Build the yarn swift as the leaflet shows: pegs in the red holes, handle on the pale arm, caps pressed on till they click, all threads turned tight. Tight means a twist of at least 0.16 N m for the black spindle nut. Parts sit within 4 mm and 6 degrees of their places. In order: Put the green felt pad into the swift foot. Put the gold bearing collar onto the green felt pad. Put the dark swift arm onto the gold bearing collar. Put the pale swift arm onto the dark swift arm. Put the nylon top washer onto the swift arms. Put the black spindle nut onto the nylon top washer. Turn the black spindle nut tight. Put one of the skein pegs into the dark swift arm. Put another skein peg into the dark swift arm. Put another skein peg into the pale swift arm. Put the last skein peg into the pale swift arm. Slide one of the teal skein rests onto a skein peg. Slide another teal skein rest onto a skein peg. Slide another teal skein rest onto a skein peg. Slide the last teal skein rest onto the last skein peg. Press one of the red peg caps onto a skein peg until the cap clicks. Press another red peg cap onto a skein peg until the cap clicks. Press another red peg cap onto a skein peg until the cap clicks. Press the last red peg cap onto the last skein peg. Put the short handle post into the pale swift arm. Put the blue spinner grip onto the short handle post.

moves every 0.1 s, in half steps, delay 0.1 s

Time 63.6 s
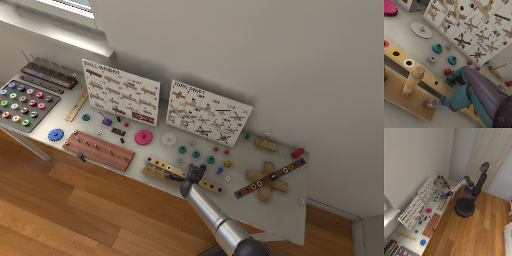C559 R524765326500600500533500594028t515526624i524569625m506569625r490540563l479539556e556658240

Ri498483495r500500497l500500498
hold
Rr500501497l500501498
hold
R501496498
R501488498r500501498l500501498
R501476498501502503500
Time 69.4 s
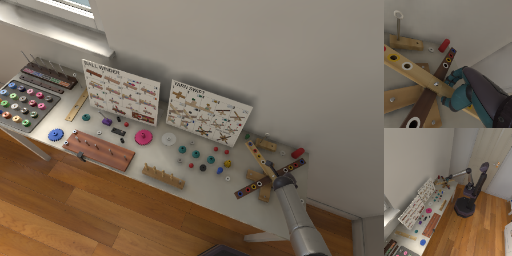C559 R631746317499600502588499547028t514526624i523569625m506569625r490543556l478541551e589642232

R500506496
R500508496503500502500
R500508496503500502500
hold
hold
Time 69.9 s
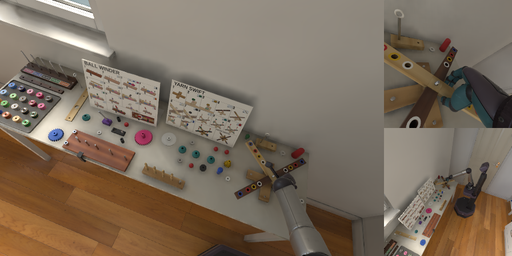C559 R631748317499600504588500547028t514526624i523569625m506569625r490543556l478541551e589642232

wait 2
Rt502518495i499492498m500490497
Rt499500500i500499500m500499500
Rt500498500i500502500m500502500
Rt499496500i500504500m500504500
Rt500490500i500510500m500509500r500499502l500499502
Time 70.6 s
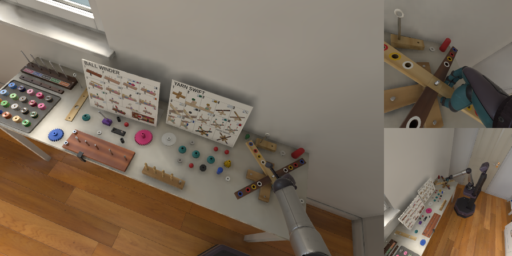C559 R631748317498600504588500547031t514523624i523570625m506570626r490543556l478541551e589642232

Ri500510500m500509500r501496503l501497503
Rt501494500i500504500m500505500r500499505l501498505
Rt501500500i500499500r500499503l501499503
Rm500499500r500500506l500500502
Rr500499505l500500502
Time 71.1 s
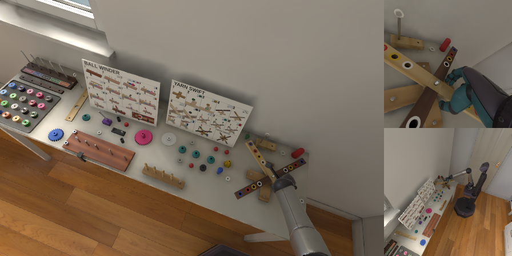C559 R631748317498600504588500547049t515515624i523579625m506578626r490541560l479539555e589642232

hold
Rr500500502
Rl501500502
Rr500500501
hold
R502490497l500500501
R501472498
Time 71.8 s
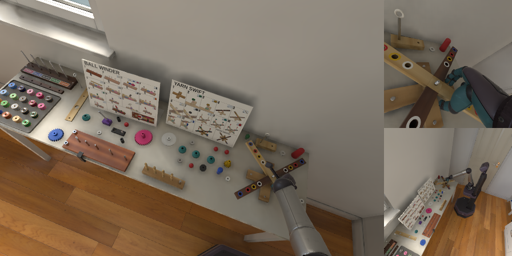C559 R631748317498600504588500547046t515516625i523577625m506578625r490540566l479539559e589642232

R501454498
R501440498
R502446497
R502464497
hold
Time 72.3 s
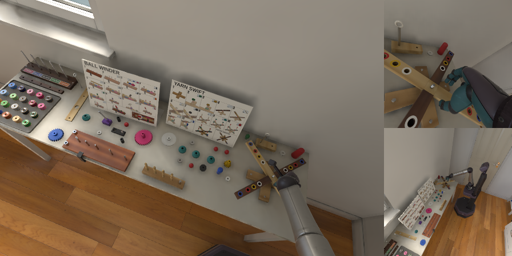C559 R631739316498600504588499547046t515516625i523577625m506578625r490540566l479539559e591640227

hold
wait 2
R499498497
Rt500497500i499504501m500495498
Rt500489501i497514502m499479487
Rt500479500i495519501m499471471
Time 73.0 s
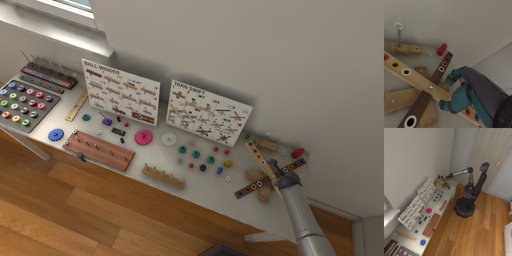C559 R631738317498600504588500547047t515516625i523578625m506577625r490540566l479539559e591639226

Rt500476499i494523498m500472458
Rt500482498i494515497m501486463
Rt500490498m501495481
Rm501498493
Rm500500497
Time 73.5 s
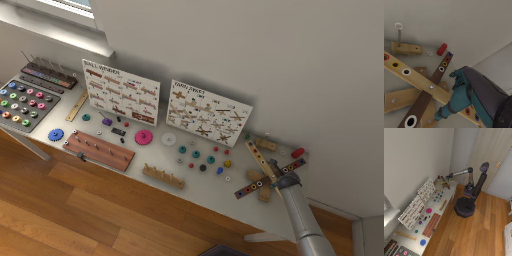C559 R631738316498600504588500547070t515489623i515605624m506544578r490540566l479539559e591639226

R503498499t500506501i500495501
R511498513t500511501i500488501m500501498
R522500534500502500500t500513501i500488500
R536500561498506499500t500511498i500493499
R550500585498508499500t500511492i500492489
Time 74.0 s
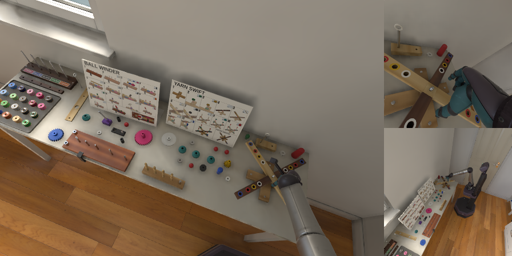C559 R632738318498600504588500547055t515498624i515592626m506544575r490540566l479539559e591640228

R558500602498510499500t501513484i501488482
R565502610498510499500t501511485i501489484
R567502614498512499500t501508491i501495494
R569502615498512499500t499506497i500496499m500500499r500500499l500500499
R571504616498512499500t500502498i500498499m500500499r499500500l501500500
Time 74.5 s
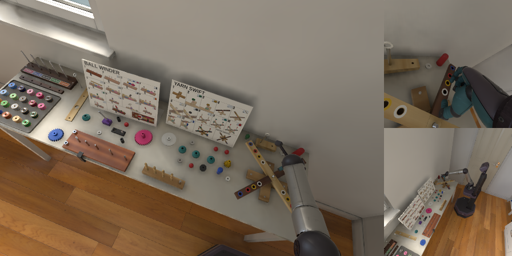C559 R643738338499600502591500541030t516516608i516577609m506544575r490540566l479539559e594649246

R569508615498510499500t499503500i500497498r500500499
R565528610498510499500t501512496i502487495m500500497r500500497l500501498
R558550599500510500500t500500499i500500499m500500501r501500500l500500501
R544578575m500500501r500500501l500500501
R530594548500504500500i499508502
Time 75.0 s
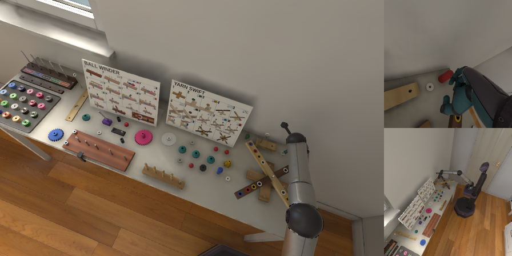C559 R657742361500600500594500534015t516525606i517567606m506544572r490540564l479539558e603669267

R516592524
R507576509
R503548502
hold
R501508498
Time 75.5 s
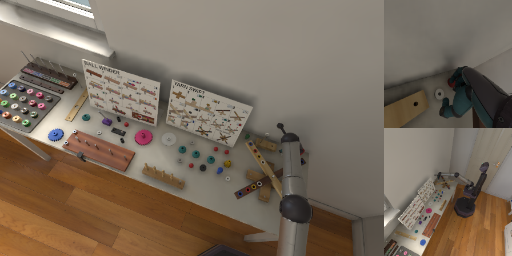C559 R660758367500600499595500532026t516519606i516575608m506544574r490540566l479539560e607682275

hold
hold
hold
R500514496
R499528495
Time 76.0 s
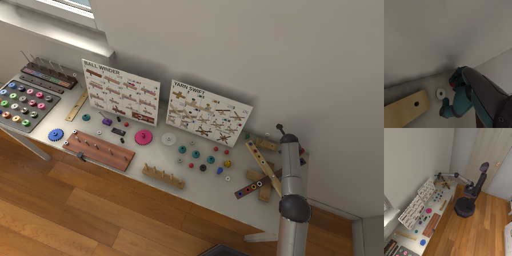C559 R660760367500600500595500532026t516519606i516575608m506544574r490540566l479539560e607682275

R499546495
R500552496
R499548497
R501538498
R501524498
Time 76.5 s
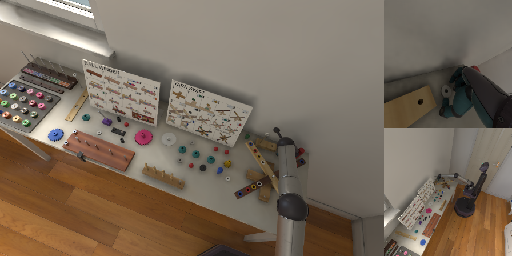C559 R660768367500600499595500532026t516519606i516575608m506544574r490540566l479539560e606685277

hold
hold
Rt501504500i500495500
hold
hold
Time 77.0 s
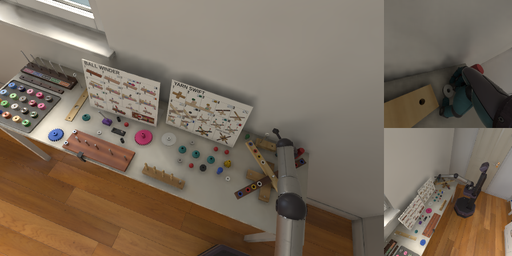C559 R660770367500600500595500532023t516520606i517573607m506544574r490540566l479539560e606687277

Ri500496501
Rt500502500i500496501
Ri500496501
Rt501503500i501496501
Rt501504500i501496501
R498502496t501500500i500500501
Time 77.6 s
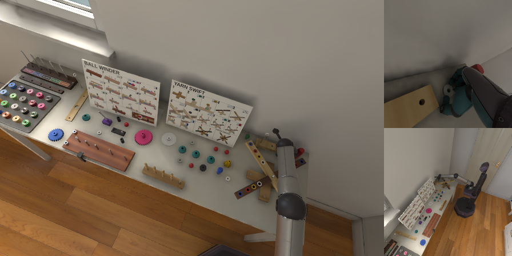C559 R660770367500600500595500532016t517524606i517567607m506544574r490540566l479539560e606687278

Rt500501500i500499500m500500499r500500498l500500499
Rm500500497r500500497l500500498
Rt500502499i500497499l501500497
Rm500500497r500501498
Rm500500498r500501498l500501498
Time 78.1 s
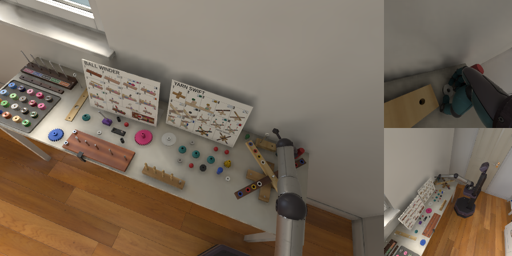C559 R660770367500600500595500532015t517525606i518567607m506544572r490540564l479539558e606687277

Ri500498500l500501499
Rm500500499
hold
R499500497
R499492497
R499478497
R499454497
R500426496
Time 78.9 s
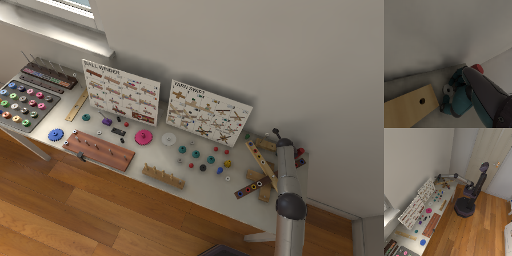C559 R660770367500600500595500532015t517525606i517567608m506544569r490541562l479540556e606686277

R496398491i500497499
R489378480500496500500t499501500e500428461
R469380454500488500500e485400438
R452392428500482500500
R434418403500474500500
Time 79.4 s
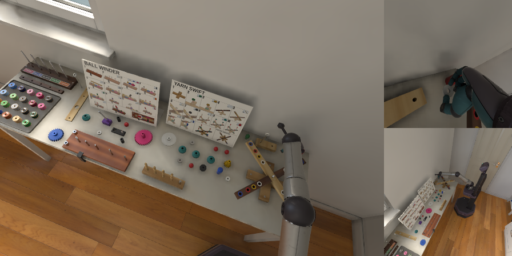C559 R658751364500600500594500534015t517525607i517566607m506544569r490541562l479540556e605675271

R424442388500470500500
R419462378499468502500
R416470374499468502500
R416476374499468502500
R420480381500470500500
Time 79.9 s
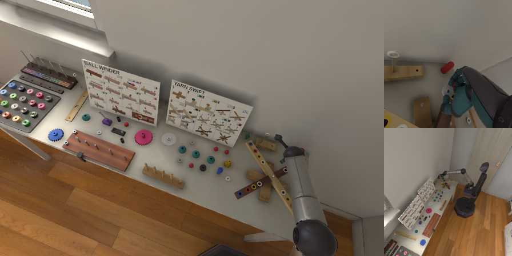C559 R644739344500600500586500552015t516525607i517566607m506544569r490541562l479540556e597651249

R433492400500474500500
R450502424499480502500
R472506453
R486504476
hold
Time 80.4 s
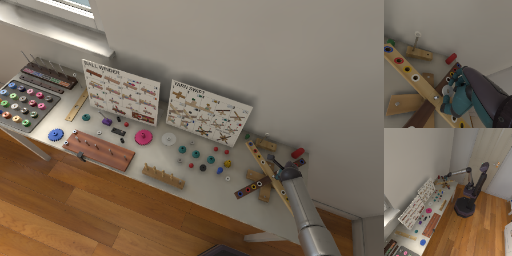C559 R631737326500600500576500565015t516525607i517566607m506544569r490541562l479540556e594641231

R499500495
hold
hold
R496504500499500506500
R492510502497500512500
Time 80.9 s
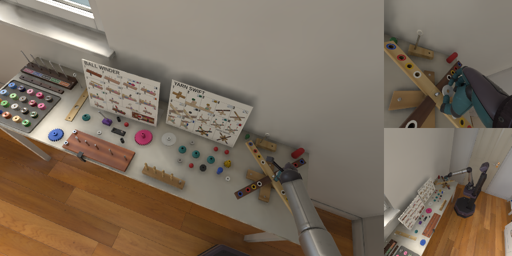C559 R630738324499600500575500566015t516525607i517566607m506544569r490541562l479540556e594640230

R489514503497500517500
R486518504498500520500
R490524501500500516500
R494530499
R498530496
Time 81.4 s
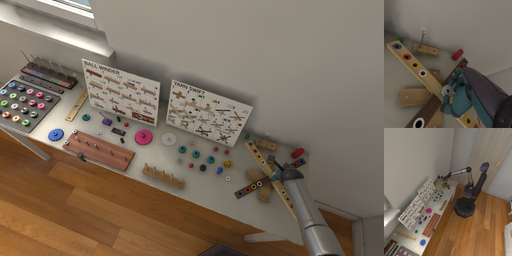C559 R627741325489599498575509566015t516525607i517566607m506544569r490541562l479540556e597641232

R499526497
R501522498
R501520498
R501520498
R501518498
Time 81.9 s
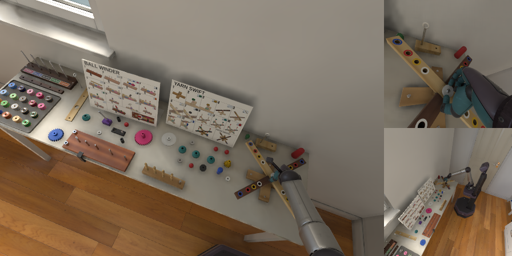C559 R627746325488599499575510566015t516525607i517566607m506544569r490541562l479540556e597642234

R501512498
hold
R502502497
hold
hold
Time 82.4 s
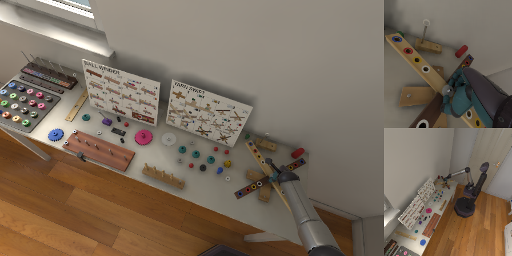C559 R627749325488599499575510566015t516525607i517566607m506544569r490541562l479540556e597643236

hold
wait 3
Ri500499500
Rt499500500i500500501
Rt500498500i500502500
Rt499495501i499505500
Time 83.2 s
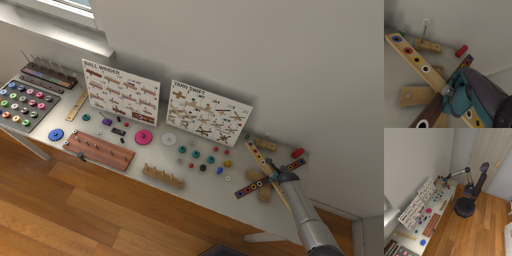C559 R627749325488599499575510566015t516525607i517566608m506544569r490541562l479540556e597643236

R502500497t499490501i498511499m500500501r500500501l500500501
Rt499494500i499509500m500500503r500500502l500500502
Rt500497499i499508500m500500504l500499502
Rr500500502l500499502
Ri500504500m500500502r500500502
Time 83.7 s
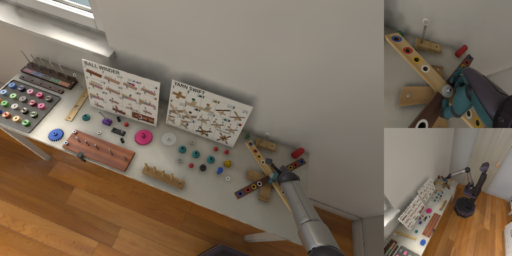C559 R627749325488599499575510566028t515517607i516576607m506544572r490541563l478540558e597643236

Rl501500501
Rr500499501
Ri499501501
Rl500500501
Ri499500502
hold
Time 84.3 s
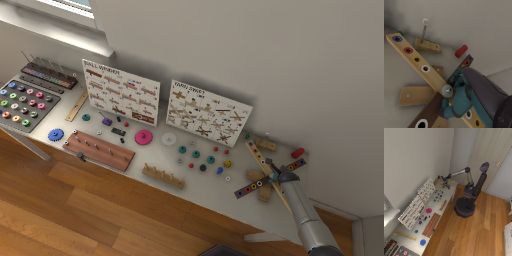C559 R627749325488599499575510566029t516517607i516578607m506544574r490540566l479539559e597643236

R501490498
R501472498i500500501
R501452498i500499501
R501436498i500498500
R499442497i500499499
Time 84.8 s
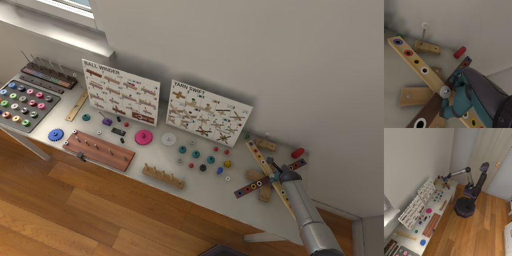C559 R627744325488599499575510566028t516517607i516577609m506544574r490540566l479539560e597642234

R499462497
Ri500500499
R501492498
hold
hold
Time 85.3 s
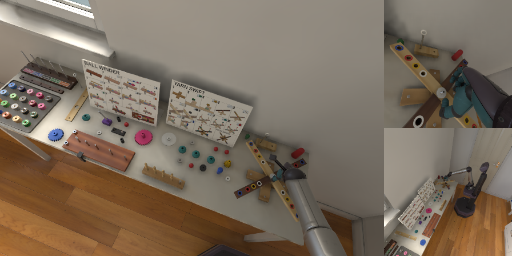C559 R627738325488599499575510566028t516517607i516577608m506544574r490540566l479539560e598641230

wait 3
Rt501499504i500503506m500500505
Rt503491512i501512514m499504522
Rt501481516i503522516m498527543
Rt499475512i505524510m500552545
Rt498480506i505513504m501553529
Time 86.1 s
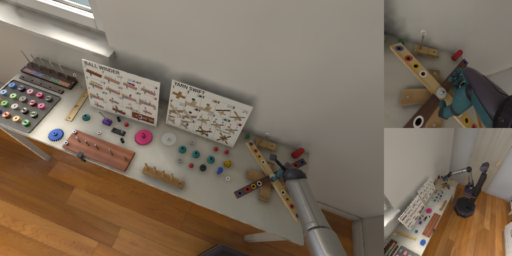C559 R627738325488599499575510566045t518509618i517590621m505548597r490540566l479539560e598640230

Rt500489501i505503501m502539509
Rt499495499i503502500m501519500
hold
R499498497t498506501i501495500m500494499
R491486499500498500500t499516501i501489500m500489499
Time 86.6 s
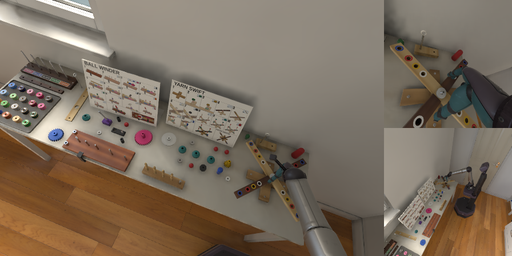C559 R627738325488599499575510566096t516488623i523604625m506606626r490540566l479539560e598640230

R478476501500494500500t500516501m500488500
R447474508501484498500t500512500m500487500
R414484512500474496500t500511500i500492499m500487501
R388496517500466496500t500507500i500488500m500488500
R372506520500462496500t500506500i500487500m500495500
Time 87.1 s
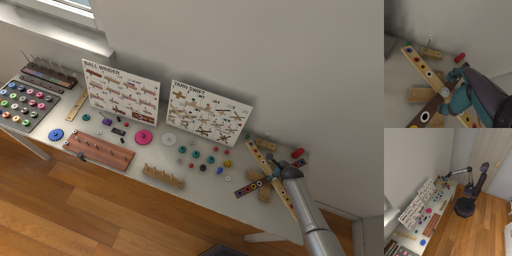C559 R621735326489599498570509571068t515507624i524591625m506588625r490540566l479539560e597640228

R365512520502462497500t500504500i500495500m500495500
R363514519503460495500i500497500
R363514519503460495500t500499500i500499500m501500500
R363514519503460495500t500502500i500497500m500499500r500500499l500500499
R363516519503460495500i500499500m500499500r500500501l501500500
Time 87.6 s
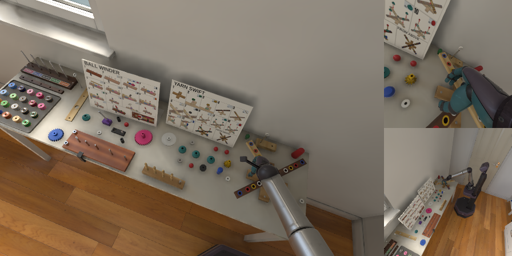C559 R594737331493600496549506587051t515513624i524579625m506580625r490540566l479539560e592641230

R363516519505460496500t500504500i500499500m500497500r500500499l500500499
R363514519504460498500t500501500m500499500r500500501l500500501
R364516517504460498500
R364516517504460498500
R366520518504462498500
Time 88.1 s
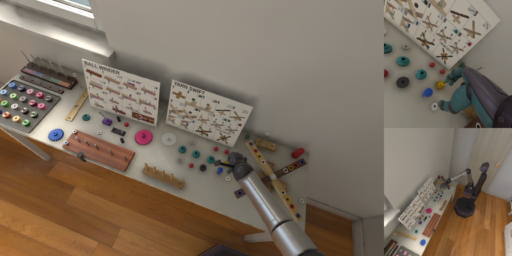C559 R567740335498600497524503597048t515515624i524578625m506578625r490540566l479539560e586644235

R373532518505464499500
R389544516505468499500
R420554509504476498500i500501500l500500499
R454554503503486499500
R483540501
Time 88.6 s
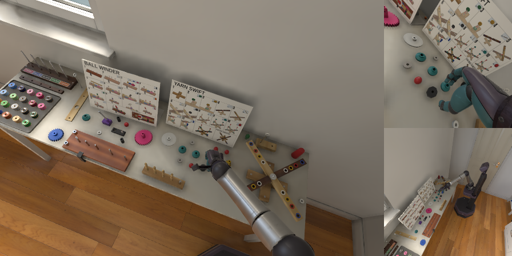C559 R543748339500600499500501600048t515515624i524578625m506578625r490540566l478539560e578650243

hold
R499508497
hold
hold
hold
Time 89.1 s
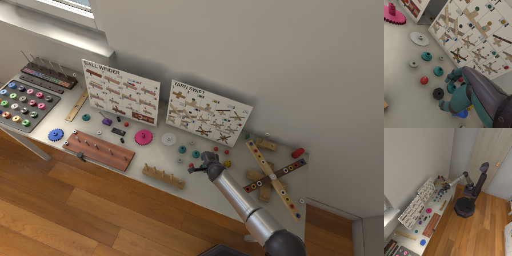C559 R541753339500600500498500600048t515515624i524579625m506578625r490540566l478539559e575652245

R503512499
R502528501
R502544501
R501552498
R501548498
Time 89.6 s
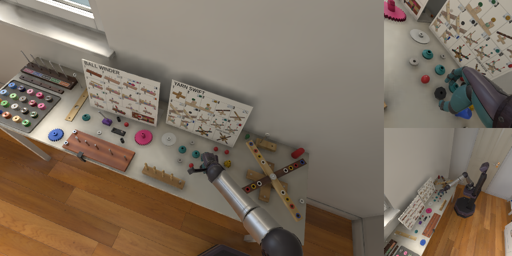C559 R541758340500600500498500600048t515515624i524579625m506578625r490540566l478539559e574653246

R499538497
R501522498
hold
hold
R502500497t500505500i500495500m500495500
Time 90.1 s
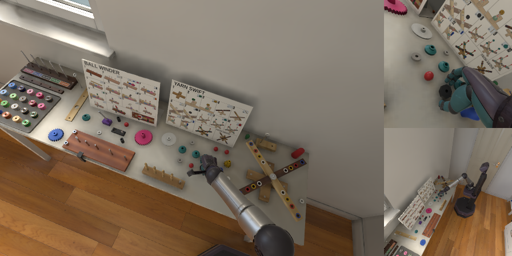C559 R541764340500600500498500600048t515515624i524579625m506578625r490540566l478539559e571656248

hold
Rt500505500i500495500m500495500
R501498498t500504500i500495500m500495500
Rt500504500i500495500m500495500e509500505
Rt500504500i500495500m500495500
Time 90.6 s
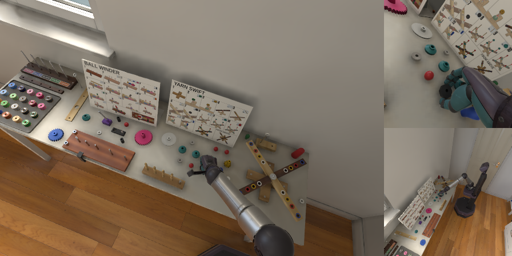C559 R541764340500600500498500600036t515521625i524572625m506572625r490540566l478539559e570656248

Rt500504500i500495500m500495500
Rt500503499i500499499m500499499
Rt501510498i499497499m500496498r500501498l501500499
Rt501517496i499494498m500494497r500500497l501500497
Rt501518496i499492499m500492498
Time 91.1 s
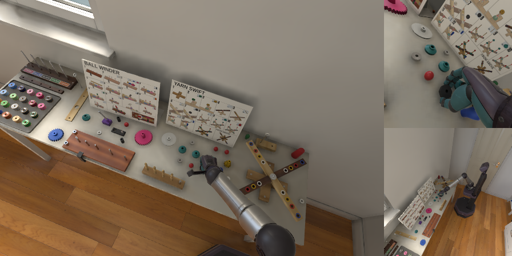C559 R541764340500600500498500600031t515523624i524569625m506569625r490540565l479539559e572656249

Ri499491498m500491497r500500497
Rr500500497l501500498
Rr500500497l501501498
Rr500500497l500501498
Rr500500497l500500498
Rl500500498
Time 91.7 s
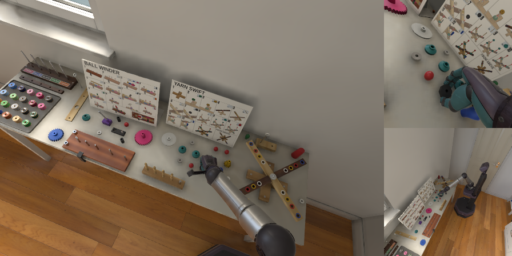C559 R541764340500600500498500600030t515524624i524569625m507568625r491540560l479540555e572656249

Rr500501498l500501498
hold
hold
R500498500r499501499l500501499
hold
hold
Rt502517495r500501499
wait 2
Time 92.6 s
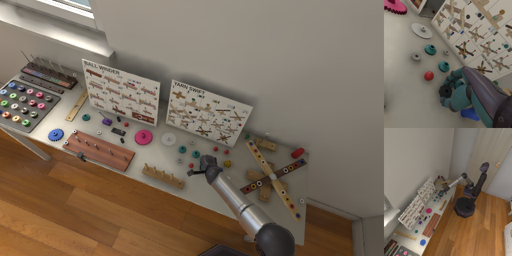C559 R541764340500600500498500600030t515524624i524569625m507569625r490542557l478542551e572656249

R501488498
R501476498
R501454498
R504434498
R517410494500496500500
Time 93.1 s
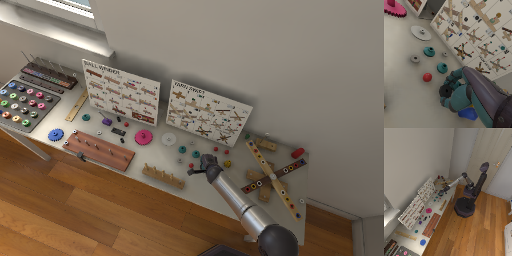C559 R541760340500600500498500600030t515524624i524569625m507569625r490542556l478542551e573655248

R540396491500492500500
R574402488500486500500
R602420484500482500500t503517496r500501499
R625444481500478500500
R635458480499476502500
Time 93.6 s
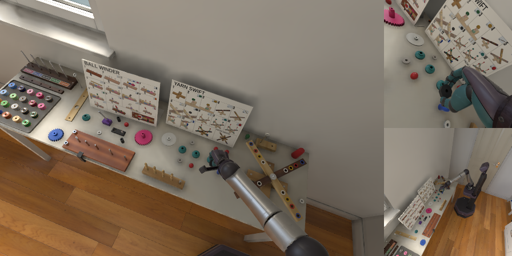C559 R553743338500600500490500600030t515524624i524569625m507568625r490543556l478542551e586647241

R640468478499474502500
R642472479500474500500
R643472478500474500500
R645472479500474500500
R645474479500474500500
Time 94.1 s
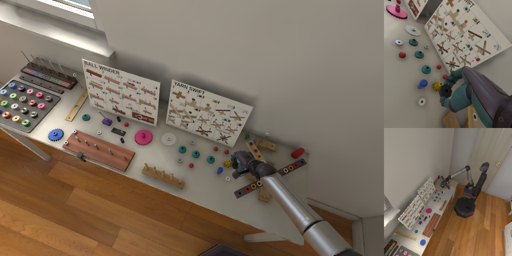C559 R580737334500600500473501596030t516524624i524569625m507568625r490543556l478542551e609643234

R647474480502474501500
R647474480502474501500
R647472480502474501500
R642476479500476500500e598530467
R635480480500476500500e589534471
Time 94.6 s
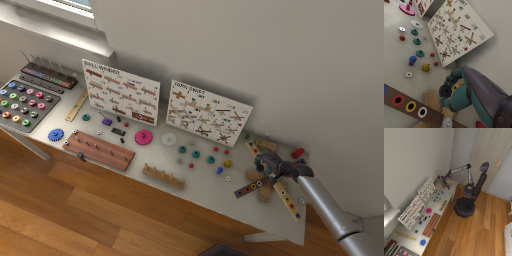C559 R609732331500600500457500590030t516524624i524569625m507568625r490543556l478542551e630645227

R612490483500480500500
R584500487500486500500
R550504490
R523504493500496500500
hold
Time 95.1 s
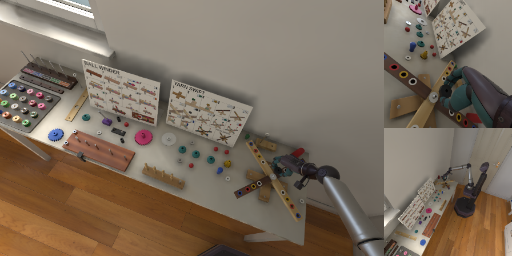C559 R627731328500600500447500585030t516524624i524569625m507568625r490543556l478542551e644651223

hold
R501500498
Rt501517496m499492498
hold
hold
R499504495
